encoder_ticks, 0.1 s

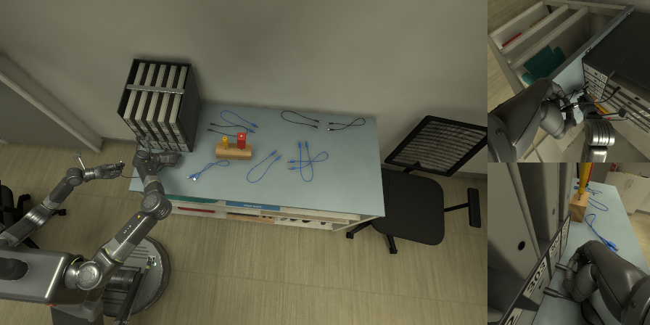R joints 101 36 -115 77 52 -80 153, 666 -343 18, 48 0 -88, -1 -100 0, 0, tips 17 38 105, 19 54 109, 7 45 63, -10 41 57, -22 41 51. L joints 43 11 -40 97 56 -48 138, 550 -117 104, 23 -94 27, -38 16 91, 0, tips 18 -35 106, 19 -55 108, 7 -45 62, -10 -43 55, -22 -41 51. Torso joints 195. Base. Camera 153 -770 1354, 35 3 -93, 10 -99 1
3199,2453,745,2921,2638,1139,3788,0,17,38,105,19,54,109,7,45,63,-10,41,57,-22,41,51,2536,2172,1595,3150,2681,1497,3615,0,18,-35,106,19,-55,108,7,-45,62,-10,-43,55,-22,-41,51,195,0,0,2048

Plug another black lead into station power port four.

3198,2446,748,2908,2639,1145,3777,0,19,47,100,21,42,101,7,45,63,-10,43,56,-21,41,51,2536,2172,1596,3148,2683,1498,3613,0,19,-41,104,20,-48,104,7,-45,62,-10,-44,55,-22,-41,51,195,0,0,2048
